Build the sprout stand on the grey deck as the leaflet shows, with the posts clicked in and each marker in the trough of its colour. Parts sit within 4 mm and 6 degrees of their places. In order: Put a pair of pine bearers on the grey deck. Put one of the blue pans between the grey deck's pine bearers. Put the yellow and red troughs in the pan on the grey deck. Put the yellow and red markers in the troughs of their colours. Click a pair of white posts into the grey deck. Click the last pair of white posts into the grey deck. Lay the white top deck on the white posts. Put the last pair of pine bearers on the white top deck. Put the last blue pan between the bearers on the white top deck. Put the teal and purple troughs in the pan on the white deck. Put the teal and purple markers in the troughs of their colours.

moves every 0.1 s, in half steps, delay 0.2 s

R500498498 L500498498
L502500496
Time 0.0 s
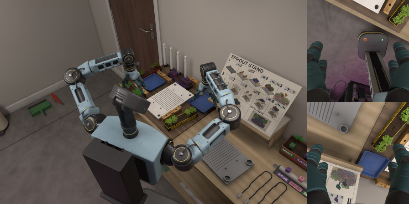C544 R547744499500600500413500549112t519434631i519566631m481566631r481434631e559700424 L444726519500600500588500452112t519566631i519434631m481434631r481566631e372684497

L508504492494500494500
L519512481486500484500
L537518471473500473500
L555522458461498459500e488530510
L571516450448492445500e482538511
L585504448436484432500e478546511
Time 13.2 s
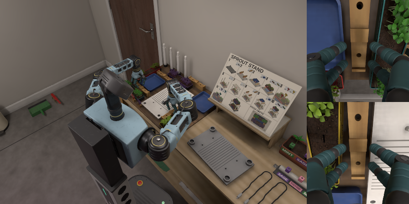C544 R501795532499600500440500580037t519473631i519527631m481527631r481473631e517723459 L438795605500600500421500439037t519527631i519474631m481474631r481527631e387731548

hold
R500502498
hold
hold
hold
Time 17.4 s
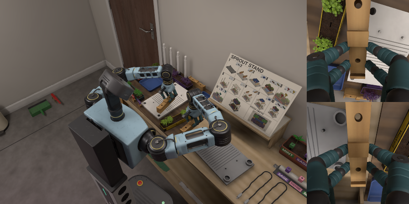C544 R528775485499600500433500575023t519481630i519520631m481520631r481481630e546710412 L495768532499600501425499566023t519519630i519480631m481480631r481519630e419723544

L507494474
Lt500472486i500543471m500542472
hold
hold
hold
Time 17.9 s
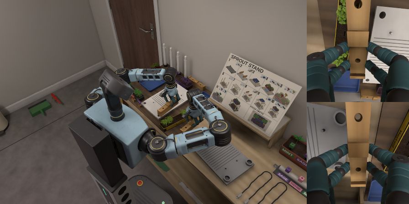C544 R528775485499600500433500575023t519481630i519520631m481520631r481481630e546710412 L498767524500600500433500575023t519519630i519480631m481480631r481519630e424723541

hold
R498498500 L496500500
hold
R496498500 L496500500
R496498500 L496498500
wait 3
B500497499
B498488495
Rt500527487i500457471m500457470 B496475488
B493461482
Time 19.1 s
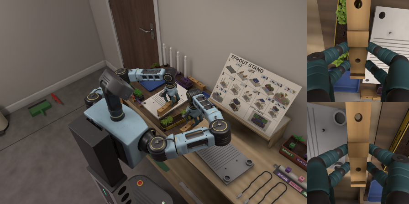C544 R528775486499600500434500575023t519481630i519520631m481520631r481481630e546710412 L498767524500600500433500574023t519519630i519480631m481480631r481519630e424723541

B492450478
B490443475
B489439472
B489439472
B490442473
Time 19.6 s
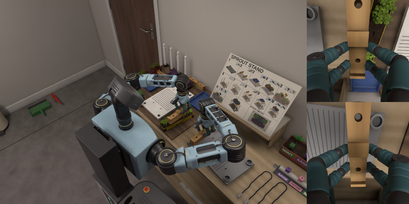C544 R547775458499600500439499579023t519481630i519520631m481520631r481481631e561710379 L519767498500600500439500579023t519519630i519480631m481480631r481519630e450723519

B491448476
B492456479
B495467485
B497480491
L494500506
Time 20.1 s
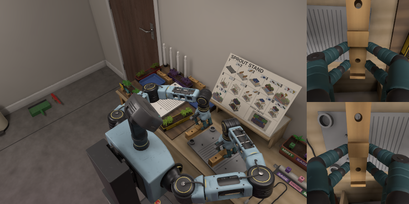C544 R566775424499600501447499584023t519481630i519520631m481520631r481481631e572710348 L542767467500600500446500584023t519519630i519480631m481480631r481519630e473724496

hold
hold
Lt500473487i500543470
hold
hold
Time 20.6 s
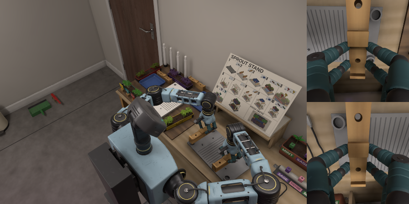C544 R567775422500600500447500585023t519481630i519520631m481520631r481481631e573710346 L543767465500600500447500585023t519519630i519480631m481480631r481519630e474724494

hold
hold
R514510512 L510518512
R533522523 L529538521498500500500
R553538535 L547564535
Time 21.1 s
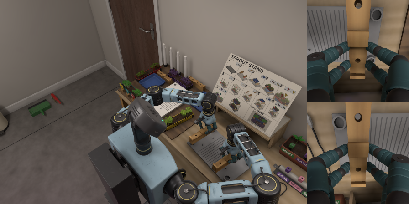C544 R567775421499600500447499585023t519481630i519520631m481520631r481481631e573710346 L544767464500600500447500585023t519519630i519480631m481480631r481520630e474724494

R559546540502498500500 L557578542496500502500
R549554535 L549582539
R531556523t500526488 L535578529
R512550510 L518564515
R504540502 L506554508
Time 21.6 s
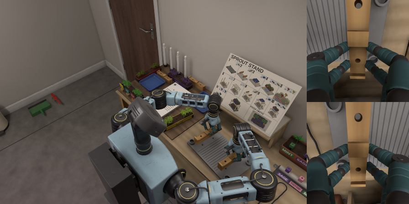C544 R578784428499600500447499585023t519481630i519520631m481520631r481481631e573716353 L554781471498600498447501585023t519519630i519480631m481480631r481520630e480729488

R500530500 L500542502
R498526500e500506510 L498534500
R498522500 L498526500
R498520500 L498522500
L496514500
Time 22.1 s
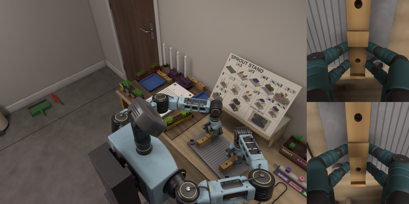C544 R579792429499600501447499585023t519481630i519520631m481520631r481481631e573718354 L556791473499600498447501585023t519519630i519480631m481480631r481520630e480733487

hold
R498502500
R498502500 L498504500
hold
hold
Rt500514495i500475489m500475489r500524490 Lt500486495i500525488m500524489r500477490
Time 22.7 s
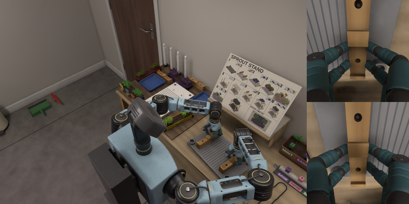C544 R579795429499600501447499585024t519480630i519520631m481520631r481480631e572719355 L556794473499600498447501585024t519520630i519480631m481480631r481520630e480734486

Rt500500501i500500501m500499500r500499500 Lt500499500i500499500m500499500r500499500
Rt500498500i500502500m500502500r500498500 Lt500502500i500498500m500498500r500502500
Rt500496500i500504500m500504500r500497500 Lt500504500i500496500m500496500r500504500
Rt500493500i500507500m500508500r500493500 Lt500507500i500493500m500494500r500507500
Rt500492500i500507500r500492500 Lt500507500i500493500m500493500r500507500
Rt500496500i500505500r500495500 Li500495500m500495500
Ri500502500m500502500 Li500498500
hold
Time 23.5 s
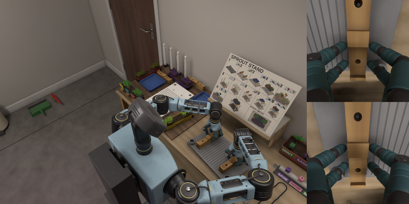C544 R579795429499600501447499585040t519471631i519528631m481528631r481472631e572719355 L556794473499600498447501585040t519528630i519472631m481472631r481528631e480734486

hold
R498488500 L498488500
R498470500 L498464500e500476504
R498444500 L488442508500496500500t500490500i500510500m500510500r500490500e494470514
R498424498 L473430523500488500500t500493499i500511498m500511498r500489498
R498416498 L453438545500476500500t500498500i500504500m500503500r500497500
